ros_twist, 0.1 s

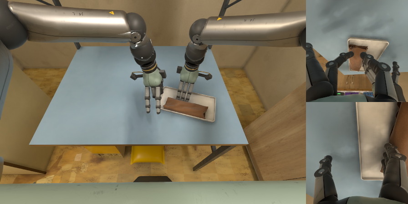R 596 -172 30, 6 -2 -100, -95 30 -7, 126, tips 0 -75 145, 23 74 147, 0 74 146, -23 74 147. L 515 -37 82, -9 -30 -95, 96 -29 0, 15, tips 0 17 145, 23 -102 130, 0 -16 147, -23 -103 129. Base. Camera 128 -1 576, 57 -1 -82, -1 -100 0

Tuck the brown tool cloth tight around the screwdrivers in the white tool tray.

right_twist: {linear: {x: -0.022, y: 0.005, z: 0.009}, angular: {x: 0.00, y: 0.00, z: 0.00}}
right_gripper: {position: 0.126}
right_thumb: {thumb_x: 0.000, thumb_y: 0.000, thumb_z: 0.000}
right_index: {index_x: 0.000, index_y: 0.000, index_z: 0.000}
right_middle: {middle_x: 0.000, middle_y: 0.000, middle_z: 0.000}
right_ring: {ring_x: 0.000, ring_y: 0.000, ring_z: 0.000}
left_twist: {linear: {x: 0.000, y: 0.000, z: 0.000}, angular: {x: 0.00, y: 0.00, z: 0.00}}
left_gripper: {position: 0.016}
left_thumb: {thumb_x: 0.000, thumb_y: 0.000, thumb_z: 0.000}
left_index: {index_x: 0.000, index_y: 0.000, index_z: 0.000}
left_middle: {middle_x: 0.000, middle_y: 0.000, middle_z: 0.000}
left_ring: {ring_x: 0.000, ring_y: 0.000, ring_z: 0.000}
cmd_vel: {linear: {x: 0.000, y: 0.000}, angular: {z: 0.00}}
